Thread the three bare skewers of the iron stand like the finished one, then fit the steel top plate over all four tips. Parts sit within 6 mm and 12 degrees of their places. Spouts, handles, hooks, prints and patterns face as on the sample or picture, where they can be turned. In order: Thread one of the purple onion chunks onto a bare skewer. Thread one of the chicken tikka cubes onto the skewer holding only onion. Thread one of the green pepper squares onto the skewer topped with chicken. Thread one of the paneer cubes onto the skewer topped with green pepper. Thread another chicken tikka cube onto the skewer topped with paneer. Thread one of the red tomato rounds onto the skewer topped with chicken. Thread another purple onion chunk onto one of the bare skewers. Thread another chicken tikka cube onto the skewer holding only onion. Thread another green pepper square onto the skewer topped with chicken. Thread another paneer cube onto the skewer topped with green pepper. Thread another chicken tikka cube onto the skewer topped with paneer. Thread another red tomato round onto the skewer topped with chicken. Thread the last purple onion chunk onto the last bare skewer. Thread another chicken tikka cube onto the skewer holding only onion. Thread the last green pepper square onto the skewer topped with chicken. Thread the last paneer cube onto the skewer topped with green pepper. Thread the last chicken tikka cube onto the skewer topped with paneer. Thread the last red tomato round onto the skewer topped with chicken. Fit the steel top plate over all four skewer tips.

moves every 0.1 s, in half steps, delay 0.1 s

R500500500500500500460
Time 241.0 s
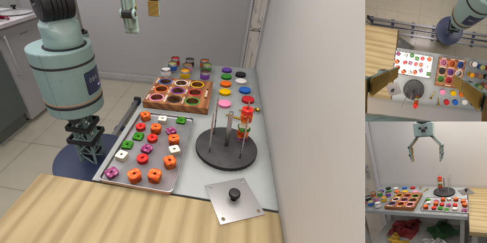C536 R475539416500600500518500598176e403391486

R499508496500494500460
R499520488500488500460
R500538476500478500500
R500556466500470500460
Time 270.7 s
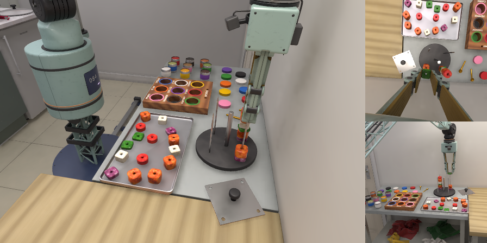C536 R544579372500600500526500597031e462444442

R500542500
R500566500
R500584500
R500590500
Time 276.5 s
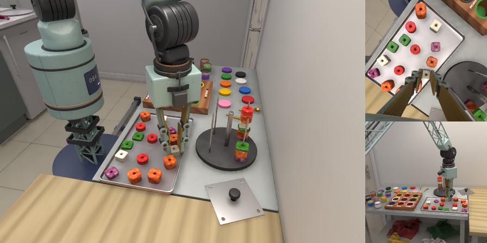C536 R496614379500600500594500533028e446438433

R503434500500492500500
R507418500500482500500
R516406499500474500500
R527408496501468502500
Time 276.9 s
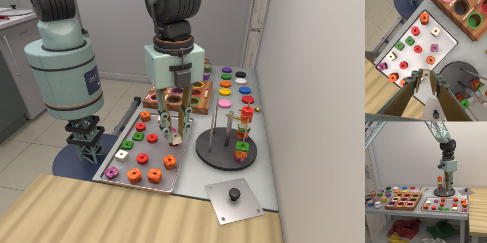C536 R498597379501600500590499544028e441428440

R540414494501464502500
R550420492501462502500
R562428491501464502500
R574438490500464500500
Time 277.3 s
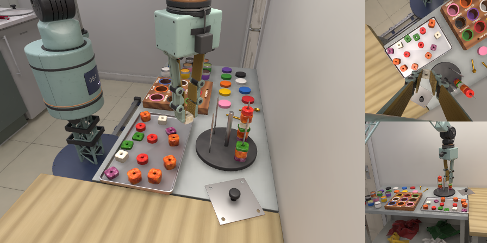C536 R508579378500600500575500566028e441425446

R582450489500464500500
R589460487500462500500
R595478485500462500500
R595492485500464497500
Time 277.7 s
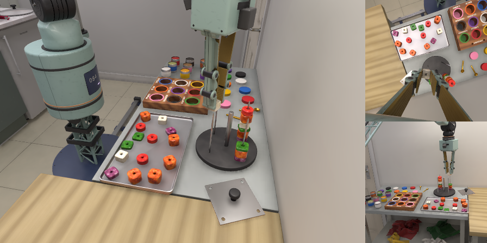C536 R526569375499600500554501584028e449431445

R589506487500464497500
R575516489499464498500
R554522494499470498500
R532520497499478496500
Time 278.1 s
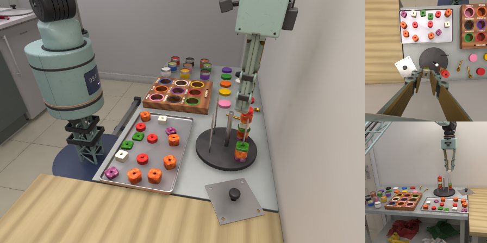C536 R542571373498600501531500595028e460442443

R514516495499488496500
R506510498
R503506500499498498500
hold
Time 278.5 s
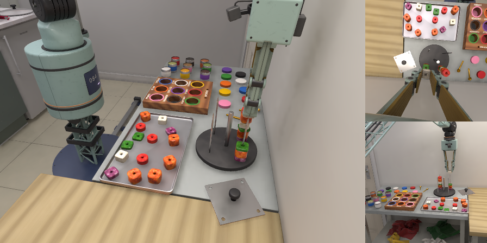C536 R544574373499600500525500597028e461443442

R500500500499500498500
hold
R500502500
R500508500
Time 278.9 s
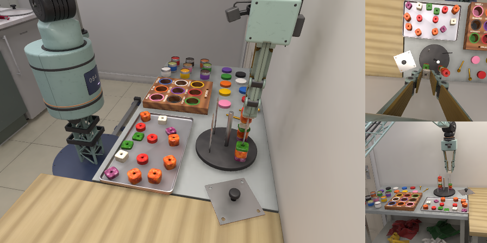C536 R544574373500600500525500597028e461443442

R500516500
R500522500
R500526500
R500538500
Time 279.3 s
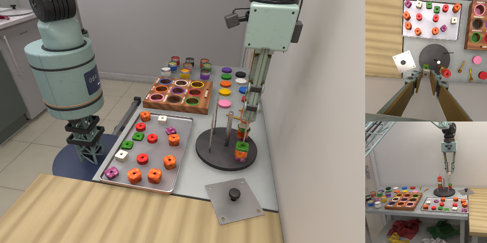C536 R544578373500600500525500597028e462444442

R500554500
R500572500
R500580500
R498574501
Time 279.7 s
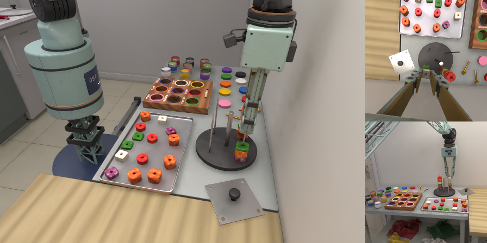C536 R544589373500600500525500597028e464448440

R498558501
R498536501
R500522500
hold
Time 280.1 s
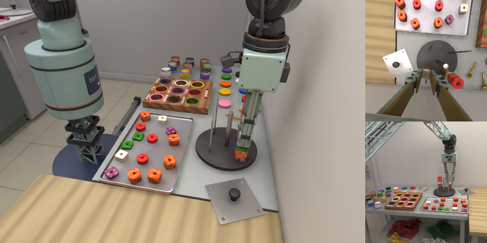C536 R544599373500600500525500597028e466453438

hold
R500504500500500500514
hold
hold
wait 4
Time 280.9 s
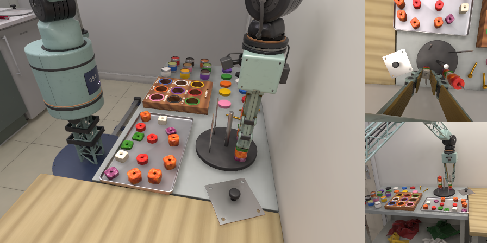C536 R544599373500600500525500597032e467453437

hold
R500496500
R500480500
R499458498
